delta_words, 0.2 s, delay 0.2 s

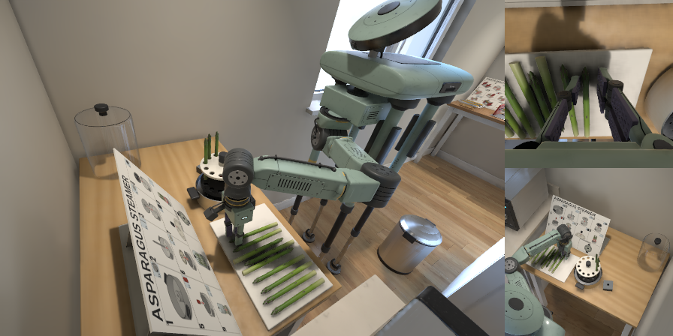R 20 547 416, 5 100 3, -48 0 87, 26. Base. Camera 1423, 7 59 81, 99 -12 0

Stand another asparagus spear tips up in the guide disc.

R down 3 near 1 tipaway 0 close 18 B500500500
